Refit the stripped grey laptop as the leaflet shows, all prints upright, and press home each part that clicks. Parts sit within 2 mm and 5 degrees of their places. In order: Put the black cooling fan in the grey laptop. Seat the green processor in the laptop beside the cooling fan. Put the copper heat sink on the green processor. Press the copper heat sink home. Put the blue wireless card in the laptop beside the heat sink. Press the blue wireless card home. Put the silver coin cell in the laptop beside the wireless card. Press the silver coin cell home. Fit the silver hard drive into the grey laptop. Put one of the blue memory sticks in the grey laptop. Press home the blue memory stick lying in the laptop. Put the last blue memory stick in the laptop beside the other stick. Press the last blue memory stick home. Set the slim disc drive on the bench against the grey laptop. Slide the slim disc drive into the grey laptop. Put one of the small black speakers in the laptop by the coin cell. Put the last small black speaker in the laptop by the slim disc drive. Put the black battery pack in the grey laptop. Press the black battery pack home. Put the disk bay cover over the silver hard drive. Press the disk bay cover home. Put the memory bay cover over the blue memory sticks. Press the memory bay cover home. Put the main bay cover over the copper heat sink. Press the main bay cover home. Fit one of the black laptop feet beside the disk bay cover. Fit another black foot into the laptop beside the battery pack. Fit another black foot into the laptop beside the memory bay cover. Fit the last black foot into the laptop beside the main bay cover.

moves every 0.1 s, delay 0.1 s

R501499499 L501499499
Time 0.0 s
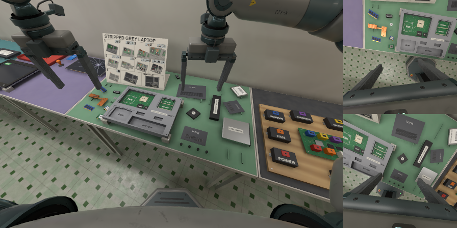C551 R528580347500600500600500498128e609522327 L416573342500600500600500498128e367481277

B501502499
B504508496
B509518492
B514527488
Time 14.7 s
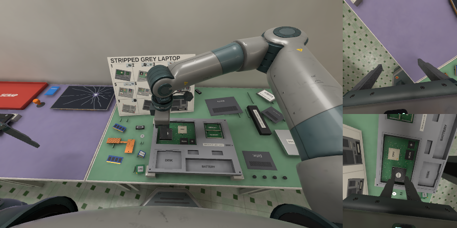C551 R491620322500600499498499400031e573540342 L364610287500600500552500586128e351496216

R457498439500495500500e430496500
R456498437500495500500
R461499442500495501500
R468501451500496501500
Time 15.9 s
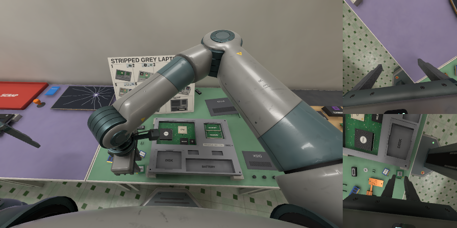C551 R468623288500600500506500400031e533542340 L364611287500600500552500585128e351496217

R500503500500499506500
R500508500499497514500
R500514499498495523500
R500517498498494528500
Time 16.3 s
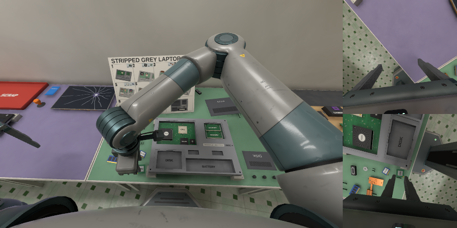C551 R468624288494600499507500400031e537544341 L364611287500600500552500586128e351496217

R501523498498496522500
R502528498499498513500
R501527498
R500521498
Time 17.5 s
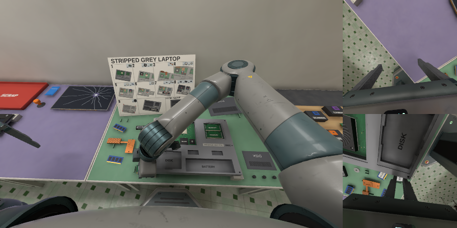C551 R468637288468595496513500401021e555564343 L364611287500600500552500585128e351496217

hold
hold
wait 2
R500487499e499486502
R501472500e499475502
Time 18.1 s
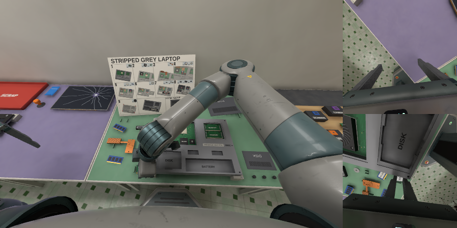C551 R468637288469595496513500401021e554563343 L364611287500600500552500586128e351496217

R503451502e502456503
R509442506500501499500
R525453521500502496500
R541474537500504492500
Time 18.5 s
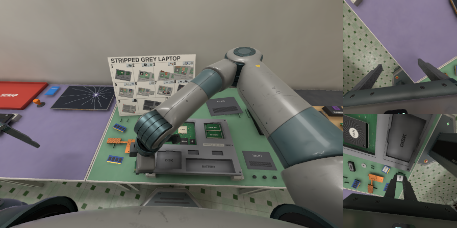C551 R468623289469595496512500401021e555551344 L364610287500600500552500586128e351496217

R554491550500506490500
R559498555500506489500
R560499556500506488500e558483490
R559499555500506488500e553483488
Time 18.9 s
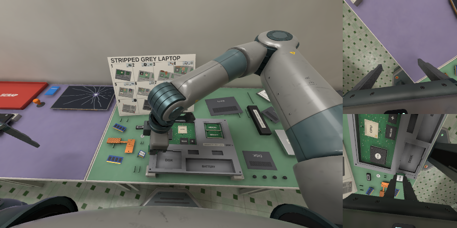C551 R481617301476597498508499400022e574542343 L364610287500600500552500586128e351496217

R558499554500506488500
R556501551500506489500
R548505544500505491500
R538511535500504493500
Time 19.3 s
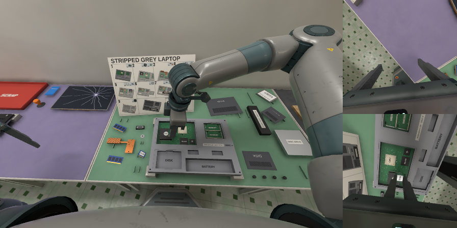C551 R503617322491600498500498400021e592538338 L364611287500600500552500586128e351496217

R523516521500502495500
R511518510
R504513502
R501506499
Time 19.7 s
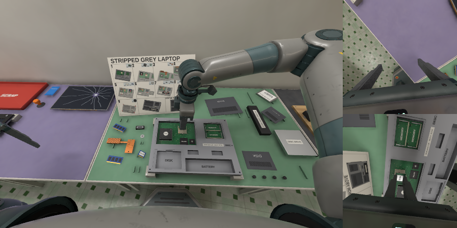C551 R512622331497600497497497400021e598540336 L363610287500600500552500586128e350496217

hold
hold
hold
hold
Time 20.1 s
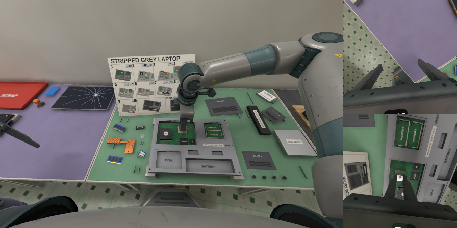C551 R512624331498600498497498400021e598541337 L363610287500600500552500586128e351496217

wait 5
R501504499
R501508498
R501510498
R501509498
R501508499
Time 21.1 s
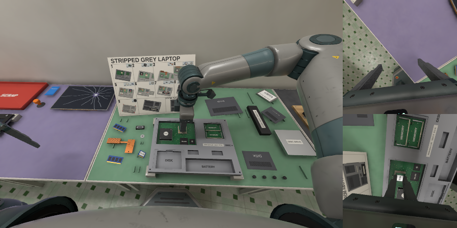C551 R512626331498600498496498400021e597543337 L364610287500600500552500586128e351496217

R500507499
R500506499
R500504499
R501502499
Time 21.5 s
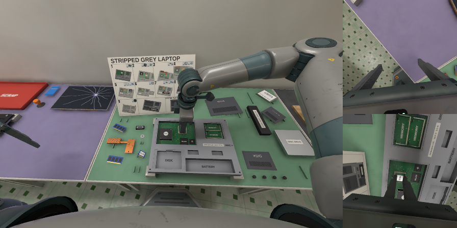C551 R512629331498600498497498400021e597545337 L364610287500600500552500586128e351496217

hold
hold
R501499499
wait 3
R501499499500500500510
R501499499500500500506
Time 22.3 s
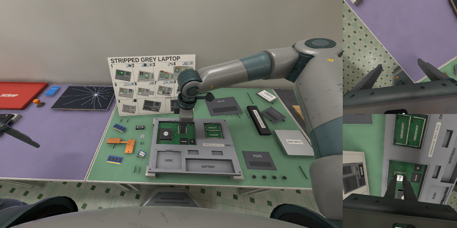C551 R512629331498600498497498400021e597545337 L364610287500600500552500586128e351496217

hold
hold
R500496499
R501487499
R501479499
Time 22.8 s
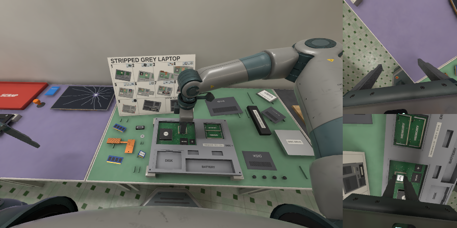C551 R512629331498600498497498400026e597545337 L364610287500600500552500586128e351496216

R501475499
R501480499
R501487499
hold
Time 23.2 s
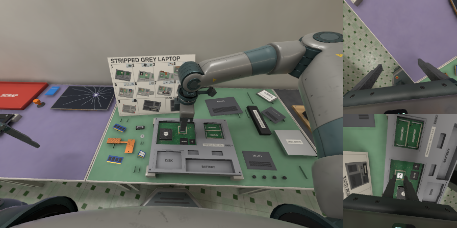C551 R512622331497600498497498400027e598541337 L364610287500600500552500586128e351496217

R501498499
hold
hold
R501507499501499500480
R502515499502499499500
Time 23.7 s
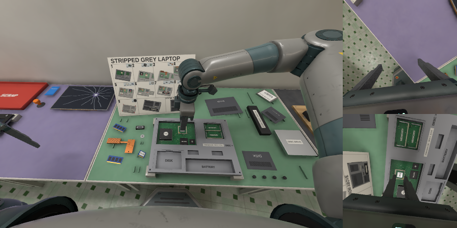C551 R512621331498600498497498400027e598540336 L364610287500600500552500586128e351496217

R502519499502500498500
R502517499502500498500
R501512499
R501508499
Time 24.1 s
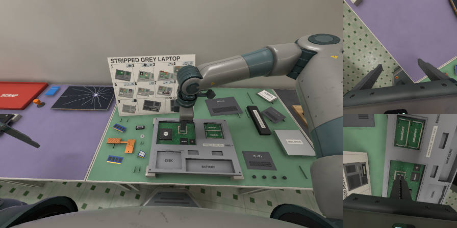C551 R513626331499600500497500400003e596543337 L363610287500600500552500586128e350496217

R501506499
R501505500
hold
R501502501
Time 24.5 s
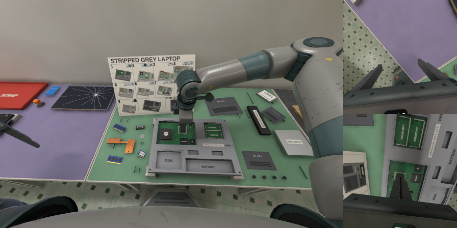C551 R513629331500600500497500400003e596545337 L364610287500600500552500586128e351496217

hold
hold
R501499501
R501496501501500500500
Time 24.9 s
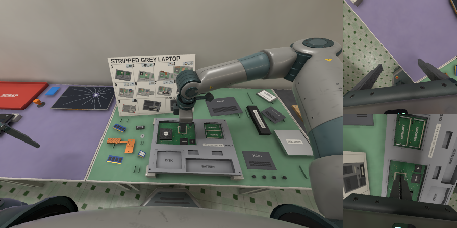C551 R513629331500600500497500400004e596545338 L364611287500600500552500586128e350496217

R501493501
R501490500
R501491499
R501494499e499493500
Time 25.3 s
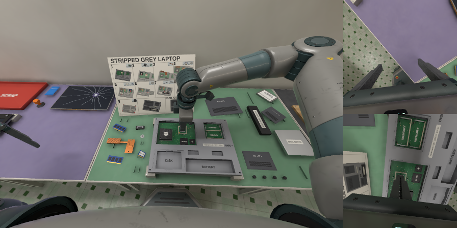C551 R513628332500600500497500400003e596544337 L364610287500600500552500586128e351496217

hold
hold
hold
hold
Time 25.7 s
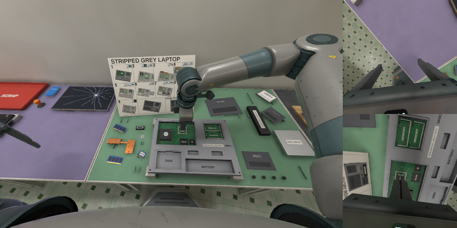C551 R513627332500600501497501400003e596543337 L363611287500600500552500585128e350496217

R490493497500500500518
R477488494
R455487491
R438491488500499500500
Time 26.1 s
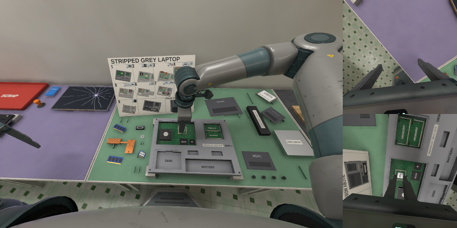C551 R510625331500600500497500400021e593542338 L363611287500600500552500585128e350496217

R426494485e422497514
R422495484
R422495484
R422494484
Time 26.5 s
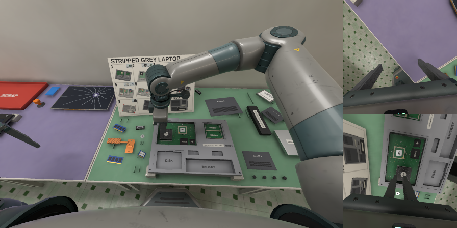C551 R487622327501600500498500400021e569540343 L364611287500600500552500586128e351496217

R422495484
R424496484
R432498485
R442500488
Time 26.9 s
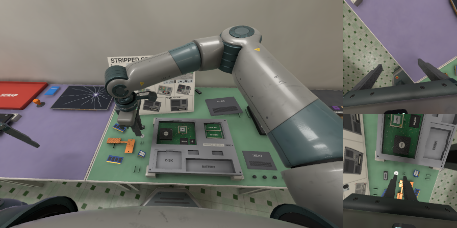C551 R461620322501600500498500400021e542540342 L364610287500600500552500586128e351495216

R458502491
R472504494
R486505497
R495505499
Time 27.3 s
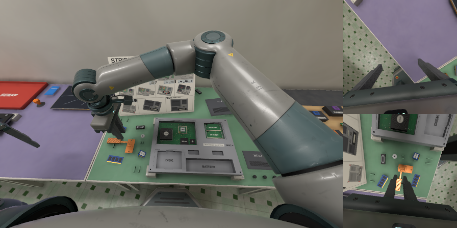C551 R444621318501600500498500400021e526542338 L364610287500600500552500586128e351495217

hold
hold
hold
R501508498
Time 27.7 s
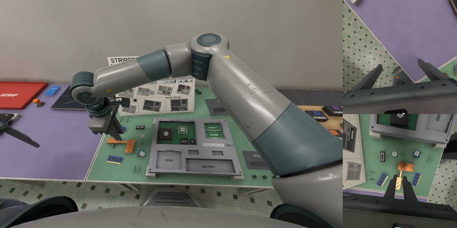C551 R443622318500600500498500400021e525543337 L364610287500600500552500585128e351495217

R501518497
R502528496
R502531497
R502527498499501501500
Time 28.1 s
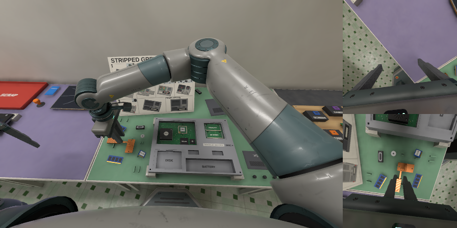C551 R443629318500600500498500400021e524546337 L364610287500600500552500586128e351496217

R501520499
R501511499
R501505499500500500500
hold
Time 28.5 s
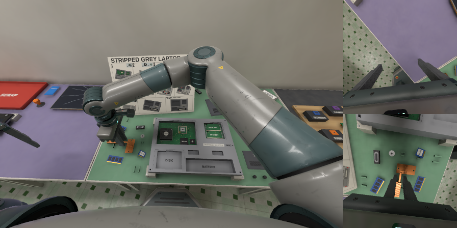C551 R443635318499600499497499400021e525551337 L364610287500600500552500586128e351496216

hold
hold
R501499499501500500479
hold
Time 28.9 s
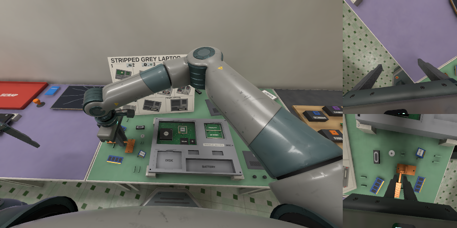C551 R443636318500600499497499400016e524551337 L364610287500600500552500586128e351496217

hold
hold
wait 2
R504486500
R510474502
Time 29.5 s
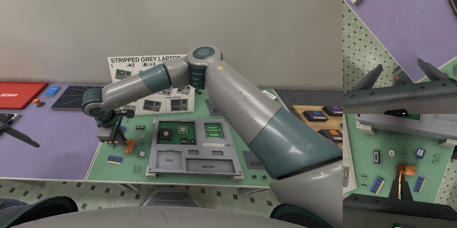C551 R443636317500600500497500400007e524551337 L364610287500600500552500586128e351496217

R528463508
R546462513
R564470518
R573480520499500500500
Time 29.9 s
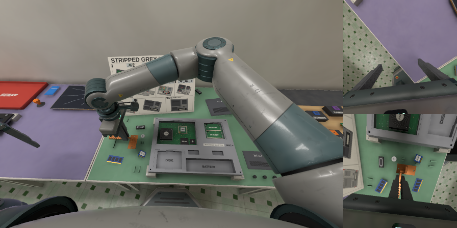C551 R450626320499600501497501400007e533544340 L364610287500600500552500586128e351496217

R578490521e575489508
R579495522
R578497522
R576497521
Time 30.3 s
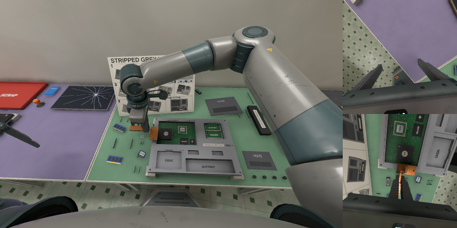C551 R475621327499600500497500400007e558540343 L364610287500600500552500585128e351496216

R568497519
R558499515
R540504510
R524509506
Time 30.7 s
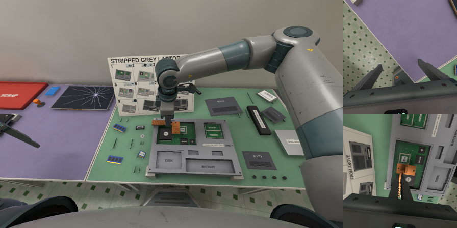C551 R498621334499600500497500400007e582540341 L364610287500600500552500586128e351496217

R511509502
hold
hold
hold
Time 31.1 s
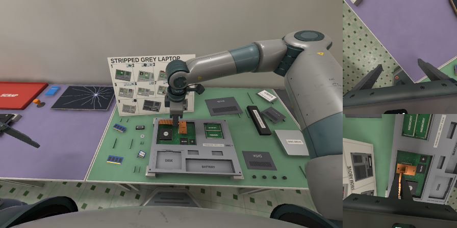C551 R504624336500600500497500400007e588542340 L363610287500600500552500586128e351496217

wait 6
R501503499
R501508499
R501510499
R501509499
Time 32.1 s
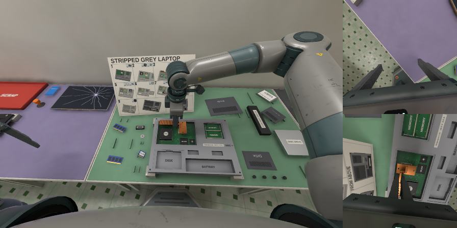C551 R504624336500600500497500400007e588543340 L364610287500600500552500586128e351496217

R501506499501500500500
R501504499
hold
hold
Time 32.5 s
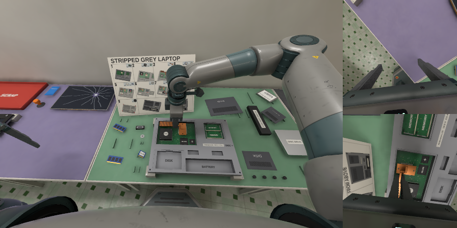C551 R504628336500600500497500400007e588544340 L364610287500600500552500586128e351496217

R501500499
hold
hold
R501499499500500500510
R501499499500500500507
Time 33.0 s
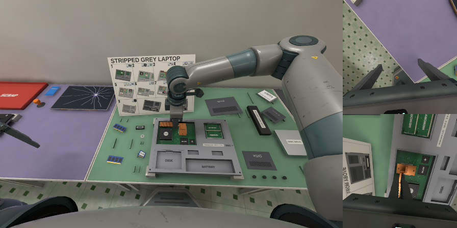C551 R504628336500600500497500400010e588545340 L364610287500600500552500586128e351496217

hold
hold
R501497499
R501493499
R501490499e498492500
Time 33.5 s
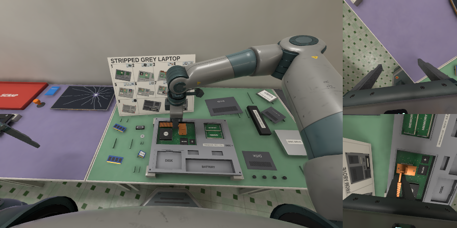C551 R504628336500600500497500400014e588545340 L364610287500600500552500586128e351496217

R500489499e499490500 Le499501502
R500491500
hold
hold
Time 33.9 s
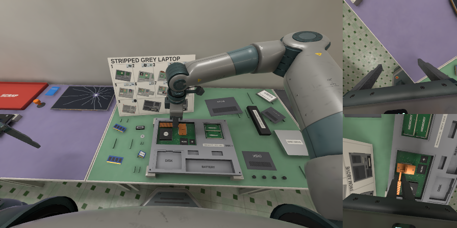C551 R504625336500600500497500400014e588542340 L364611287500600500552500585128e350496217

hold
hold
R507500495500500500486
R514501492
R520502488
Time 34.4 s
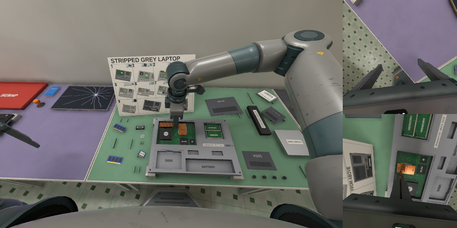C551 R505625335500600500497500400000e588541340 L364611287500600500552500586128e351496217

R522502488
R519502489
R514502492
R508506495
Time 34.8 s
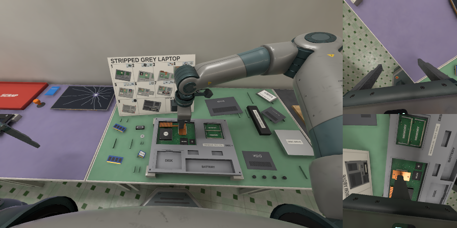C551 R511625332500600500497500400000e594542338 L364610287500600500552500586128e350496217

R504510497
R502512498
R502511499
R502515499
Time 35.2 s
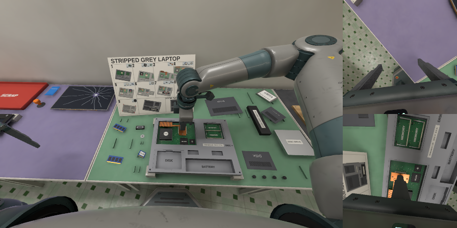C551 R513627332500600501497501400000e596544338 L363611287500600500552500586128e351496217

R502518499
hold
hold
R502512499
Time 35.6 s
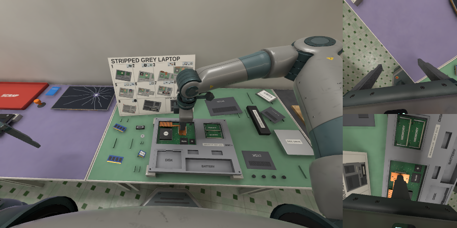C551 R513628332500600501497501400000e596544338 L364611287500600500552500586128e350496218

R502506499
R502500499
R502493499
R502484499e499487499
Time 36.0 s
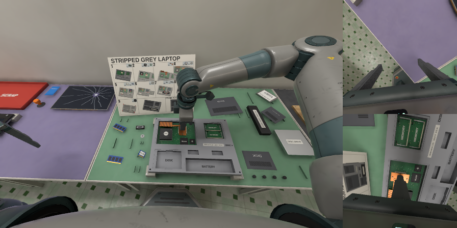C551 R513627331500600500497500400000e596544337 L364611287500600500552500586128e350496217

R501476499e500480498
R500479498e498484499
R500488498
hold
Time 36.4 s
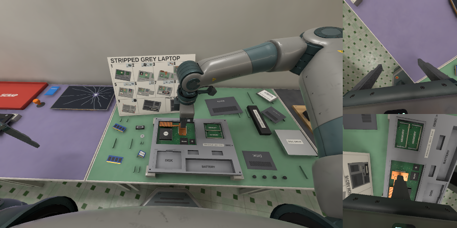C551 R513621331500600500497500400000e596539337 L363610287500600500552500585128e351496217

hold
hold
hold
R491499493499502502538
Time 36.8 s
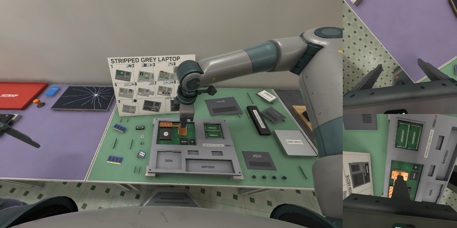C551 R513621331500600500497500400000e596539337 L364611287500600500552500586128e350496217

R479499486498504505500
R462499475498506509500
R449499467497508512500
R439499461497510514500e463515511
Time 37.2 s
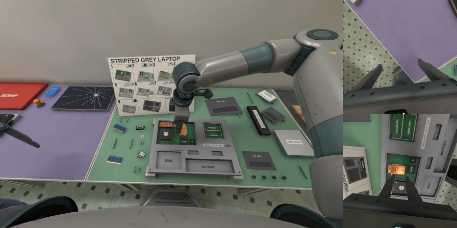C551 R505621326494600498493498400038e593540338 L363611287500600500552500586128e350496217

R435498458497511515500e459516511
R436498459497511516500e459519509
R439498461497511516500e463523508 Le499501502
R448500467498509515500e466523506
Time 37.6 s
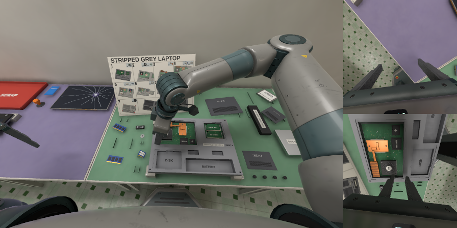C551 R483620313477597497481492402038e580544342 L364610287500600500552500585128e351495216

R457501473498507512500
R469504479499504508500
R479504486
R489505492
